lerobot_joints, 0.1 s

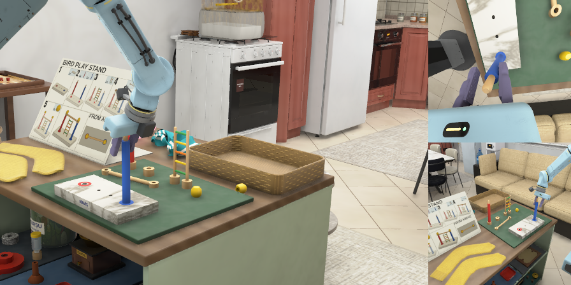R joints 33 38 22 107 3 50 52, 535 -61 932, 1 42 -91, 100 -2 0, 35. Torso joints 529. Camera -306 -1060 1311, 72 64 -27, 67 -74 3
{"j1.pos": 32.8, "j2.pos": 38.3, "j3.pos": 22.4, "j4.pos": 107.5, "j5.pos": 2.6, "j6.pos": 50.4, "j7.pos": 51.5, "grip.pos": 49, "t1.pos": 529.2}

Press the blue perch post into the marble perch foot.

{"j1.pos": 32.9, "j2.pos": 38.2, "j3.pos": 22.4, "j4.pos": 107.5, "j5.pos": 2.5, "j6.pos": 50.5, "j7.pos": 51.4, "grip.pos": 49, "t1.pos": 529.1}
